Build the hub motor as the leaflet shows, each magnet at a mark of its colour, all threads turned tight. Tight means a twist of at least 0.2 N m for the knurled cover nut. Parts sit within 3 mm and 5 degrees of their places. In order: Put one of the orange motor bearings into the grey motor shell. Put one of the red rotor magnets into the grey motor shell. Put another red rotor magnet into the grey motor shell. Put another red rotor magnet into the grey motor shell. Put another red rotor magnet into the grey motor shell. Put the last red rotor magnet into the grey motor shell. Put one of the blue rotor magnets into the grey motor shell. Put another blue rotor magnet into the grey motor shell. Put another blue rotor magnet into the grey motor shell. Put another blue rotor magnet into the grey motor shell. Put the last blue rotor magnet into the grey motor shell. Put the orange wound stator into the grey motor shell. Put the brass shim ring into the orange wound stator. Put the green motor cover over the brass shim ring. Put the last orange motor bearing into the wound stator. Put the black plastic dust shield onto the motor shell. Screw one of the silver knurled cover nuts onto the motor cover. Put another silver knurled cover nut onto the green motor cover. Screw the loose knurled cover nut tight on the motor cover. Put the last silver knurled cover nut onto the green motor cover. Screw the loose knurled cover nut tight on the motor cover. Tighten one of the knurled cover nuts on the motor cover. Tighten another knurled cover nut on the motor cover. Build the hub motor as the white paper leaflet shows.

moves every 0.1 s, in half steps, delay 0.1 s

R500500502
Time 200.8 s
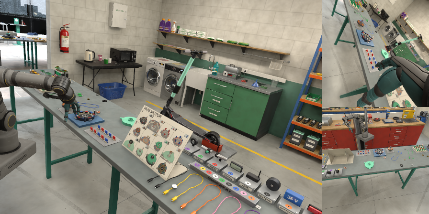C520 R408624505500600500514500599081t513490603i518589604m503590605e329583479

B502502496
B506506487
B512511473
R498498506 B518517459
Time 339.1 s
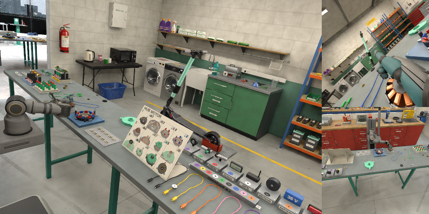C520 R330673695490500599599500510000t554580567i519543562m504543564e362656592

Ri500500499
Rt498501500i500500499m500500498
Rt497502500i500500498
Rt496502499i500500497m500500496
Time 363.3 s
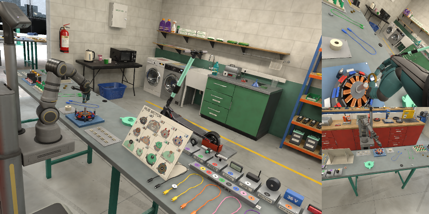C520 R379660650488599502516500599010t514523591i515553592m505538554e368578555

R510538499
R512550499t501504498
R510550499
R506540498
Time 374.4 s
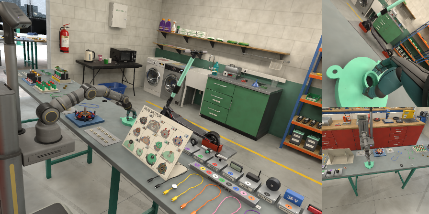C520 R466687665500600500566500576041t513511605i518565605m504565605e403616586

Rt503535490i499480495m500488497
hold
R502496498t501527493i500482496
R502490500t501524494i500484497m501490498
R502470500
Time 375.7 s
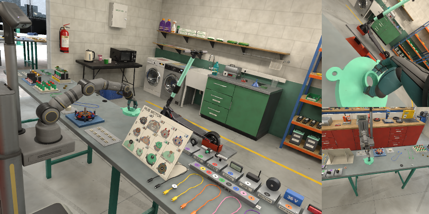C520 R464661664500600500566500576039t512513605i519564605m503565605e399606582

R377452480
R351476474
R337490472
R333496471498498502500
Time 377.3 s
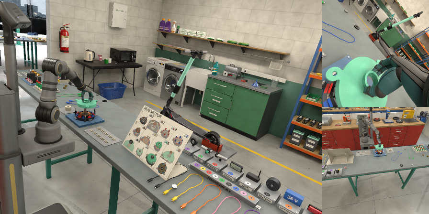C520 R379656651501600500564500577039t512513605i519564605m503565605e362578556

R498498498
hold
Rt505534489i498478494
hold
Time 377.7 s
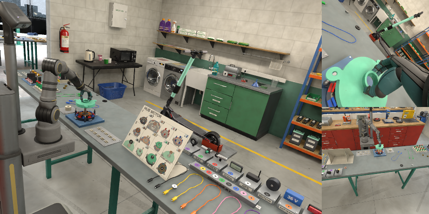C520 R379656650500600500564500577039t513513605i519564605m503565605e362578556

hold
hold
hold
hold
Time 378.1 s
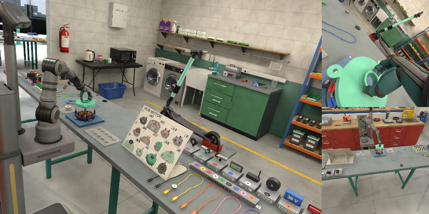C520 R379656650500600500564500577039t515513605i518564605m503564605e362578556

R502522500498498500500
R502544500498498498500t501534488
R502564500496498498500
R502568498
R502564498498498498500
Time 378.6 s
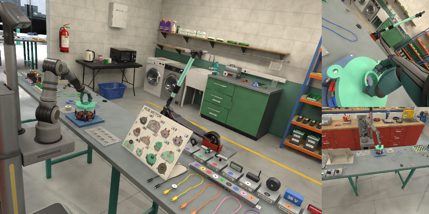C520 R379662651501600498564500577038t514513604i518564605m503564605e362579560

R502556498
R502544498
R502534500
R502526500
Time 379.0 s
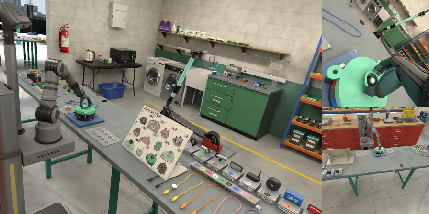C520 R379671650502600498563500578038t514513604i518564605m503564605e362580564

R502524498
R502524498
R502524498
hold
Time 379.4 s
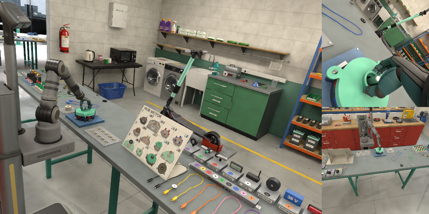C520 R379675650502600498563500578038t514513604i518564605m503564605e362581566

hold
R502502500
Rt501534489m502487496
hold
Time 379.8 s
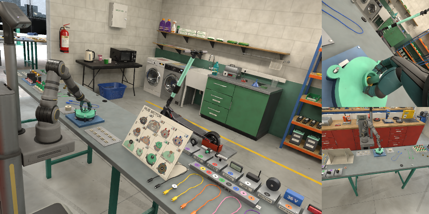C520 R379676650502600498563500578039t514513604i518564605m503564605e361581567

hold
R502500500t500518497i499489498m500493499
Rt500501500i499500500m499500500
Rt500499500i500501500m499501500
Rt500499500i500502500m500502500
Rt500499500i500502500m500502500
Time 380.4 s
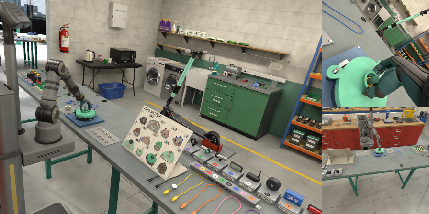C520 R379676650502600498563500578044t514510605i517567605m503567606e361581567

Rt500498500i500502500m500503500
Rt500495500i500505500m500505500
Rt499498500i500503500m500503500
R502484498t499500500i500501500m500501500
R502456498
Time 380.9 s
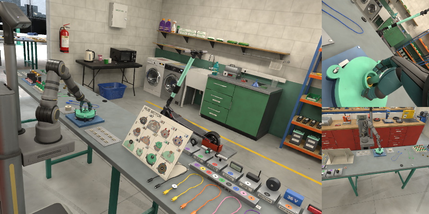C520 R379676650502600498563500578051t513507605i517570605m503570606e361581567

R508426496500502500500t500502500
R518404491502506500500
R549412479502518498500
R590442459504532498500
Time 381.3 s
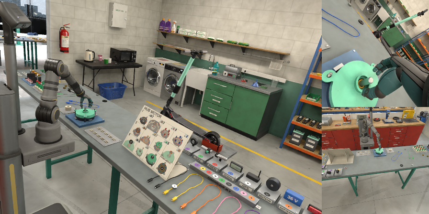C520 R381665649502600499565499576049t513509605i517570605m503570606e362579560

R625476444506544496500
R650498434506550494500
R658508428506554492500
R660510426506556492500
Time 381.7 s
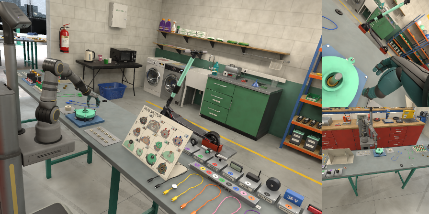C520 R401662641504600501581496559049t513509605i517570605m503570606e364578556

R662512426507556490500
R662512426507556490500
R662512428505556490500
R660512428505556490500
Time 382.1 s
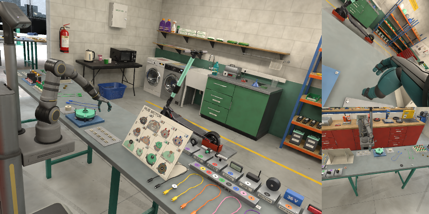C520 R425664630509600502594491533049t513509605i517570605m503570606e367579558

R660512428503556490500
R658512428503554490500
R646510435501550490500
R623508444501542490500
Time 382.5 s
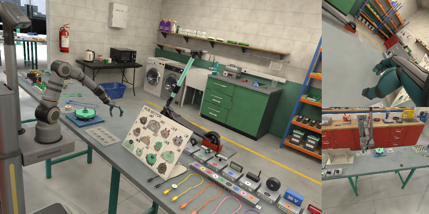C520 R446665621513599501599487508049t513509605i517570605m503570606e371581563

R590506461500530492500
R553504477
hold
R508500494500504498500
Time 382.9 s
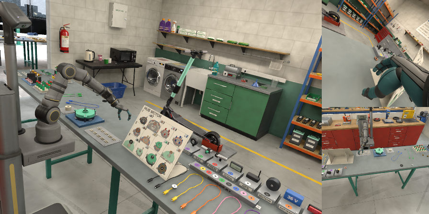C520 R460667615517599499598483492049t513509605i517570605m503570606e376584570

hold
hold
R502500500
Rt503502500i500503500
Rt525516499i501516498m500509501
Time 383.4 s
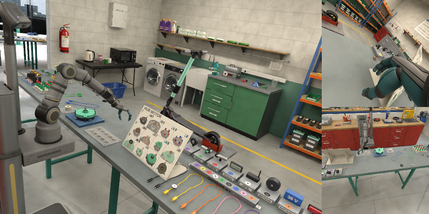C520 R460666615518598498598482491048t513509605i517570605m503570606e377584570

Rt543535488i503532491m500528499
Rt541553473i504539483m500545490
Rt516560462i503530483m501541485
Rt492549466i502517488m501531481
